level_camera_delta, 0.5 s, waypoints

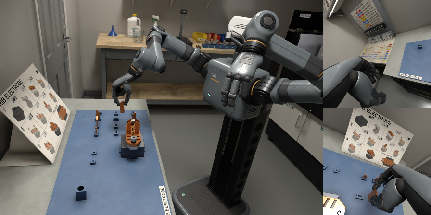R -134 476 961, 9 99 -13, -98 11 15, 4, tips 16 31 123, 25 60 125, 6 45 64, -13 42 57. L 226 275 630, 1 100 0, 52 -1 86, 35, tips 17 -21 124, 26 -72 125, 6 -72 124, -13 -40 67. Base. Camera 650, 4 45 89, 100 -9 0

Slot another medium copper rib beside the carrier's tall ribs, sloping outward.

R536492411500503499496t502508498i499491497m500500500r500499500 L500500500500500500501t500500500i500500500m500500500r500500500 B500500500
